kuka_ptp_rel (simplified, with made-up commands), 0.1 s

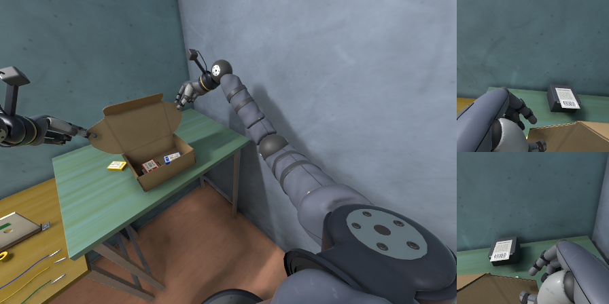R joints 70 28 -24 67 64 -75 38, 729 -205 194, 9 71 -70, 99 -12 1, 14, tips 15 27 124, 15 68 126, 6 43 74, -10 40 66, -21 39 59. L joints 74 32 -49 96 -135 76 -88, 677 94 194, 32 -63 -71, -90 -45 0, 14, tips 15 -26 125, 15 -67 126, 6 -43 74, -10 -40 66, -21 -39 59. Torso joints 555. Base. Camera 121 -47 445, 64 -42 -65, -55 -83 0

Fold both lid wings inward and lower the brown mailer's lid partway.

R: PTP_REL {A1 -0.32, A2 0.01, A3 -0.01, A4 0.44, A5 -0.09, A6 0.09, A7 0.25}
R: GRIP(14.2)
L: PTP_REL {A1 -0.02, A2 -0.30, A3 -0.21, A4 -0.04, A5 -0.30, A6 0.00, A7 0.27}
L: GRIP(14.3)
